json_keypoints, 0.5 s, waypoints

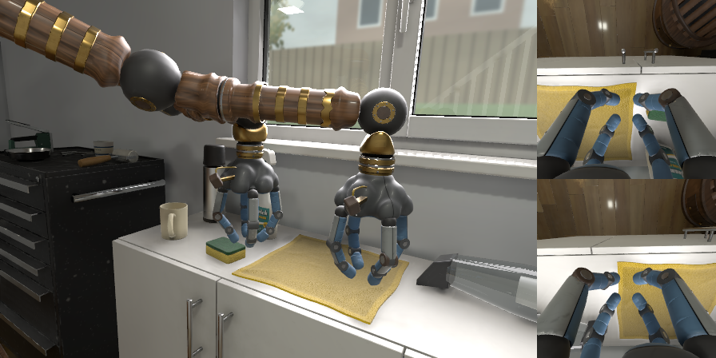R 869 -278 898, 0 1 -100, 2 100 1, 39, tips 0 -30 179, 29 0 179, 0 29 179, -29 0 179. L 678 -85 898, 0 0 -100, -100 1 0, 40, tips 0 30 179, 30 0 178, 0 -30 178, -30 0 178. Camera 563 -801 1172, 21 96 -19, 98 -21 3
{"right": {"points": [869.4, -279.4, 1017.5, 868.6, -308.1, 897.3, 869.6, -248.8, 897.8], "thumb": [0.0, -29.7, 178.9], "index": [29.3, 0.0, 178.7], "middle": [0.0, 29.3, 178.7], "ring": [-29.3, 0.0, 178.7]}, "left": {"points": [677.4, -85.1, 1018.1, 647.6, -84.3, 898.1, 707.4, -85.1, 898.2], "thumb": [0.0, 29.9, 178.7], "index": [29.5, 0.1, 178.5], "middle": [0.0, -29.5, 178.5], "ring": [-29.5, 0.1, 178.5]}}

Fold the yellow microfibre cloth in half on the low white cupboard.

{"right": {"points": [869.1, -278.4, 962.9, 868.4, -307.2, 842.7, 869.4, -247.7, 843.1], "thumb": [0.0, -30.2, 179.3], "index": [29.5, 0.0, 179.3], "middle": [0.0, 29.5, 179.4], "ring": [-29.5, 0.0, 179.4]}, "left": {"points": [676.7, -84.1, 962.7, 646.7, -83.3, 842.6, 707.0, -84.1, 842.7], "thumb": [0.0, 29.9, 178.2], "index": [29.9, 0.0, 178.7], "middle": [0.0, -29.9, 178.6], "ring": [-29.9, 0.0, 178.6]}}
